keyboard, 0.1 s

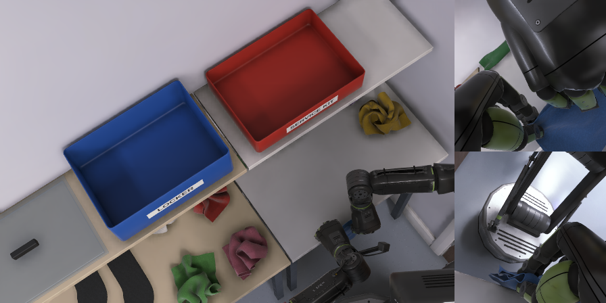R 230 1895 523, -11 96 25, 38 27 -89, 0, tips 15 32 123, 21 47 124, 6 46 125, -13 47 122, -27 50 109. L 132 1895 479, -9 98 18, 38 20 -90, 0, tips 15 -37 126, 21 -51 126, 6 -52 126, -12 -46 122, -28 -49 110. Base. Camera 1932, -9 92 37, 100 10 0

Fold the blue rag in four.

R> a4 f3 w10 k1 l1 L> a4 f2 w9 k1 l1
